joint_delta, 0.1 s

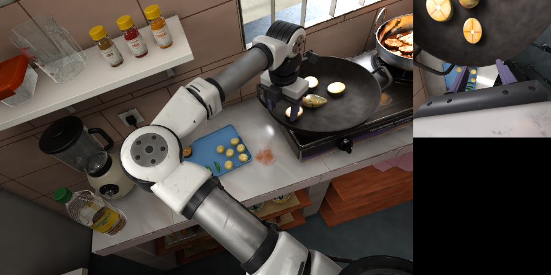R joints -43 110 88 107 70 86 -1, 702 -106 857, 0 0 -100, -89 -46 0, 61. Torso joints 489. Base. Camera 288 102 1382, 62 3 -78, -25 -94 -24

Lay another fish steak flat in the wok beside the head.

R421477474558513518420500 B500500500
